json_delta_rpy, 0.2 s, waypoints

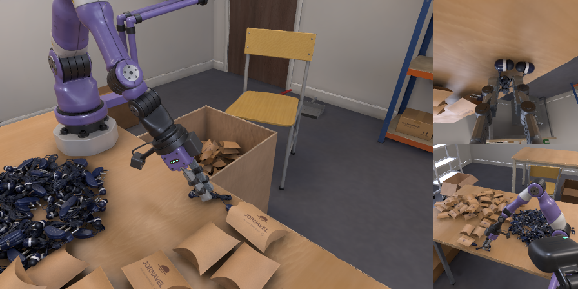R 374 54 770, 41 29 -86, -58 82 0, 16. Camera 715 -288 1171, -58 63 -52, 73 68 1

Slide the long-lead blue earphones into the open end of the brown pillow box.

{"arm": {"position": {"x": 2.6, "y": 21.1, "z": 2.6}, "rotation": {"roll": 0.2, "pitch": 0.3, "yaw": -30.1}, "grip": 0.00}}
